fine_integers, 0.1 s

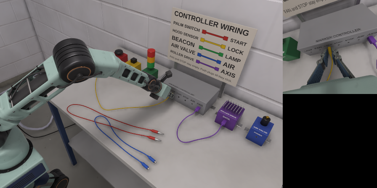R 734 -199 54, 71 1 -71, 1 -100 0, 15. Base. Camera 20 -629 755, 57 50 -65, 66 -75 0
73437,-19888,5390,-28972,-58,-11976,1521,0,0,0

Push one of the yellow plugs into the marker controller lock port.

73251,-19972,5510,-28968,-54,-11993,2899,-19,3,-1
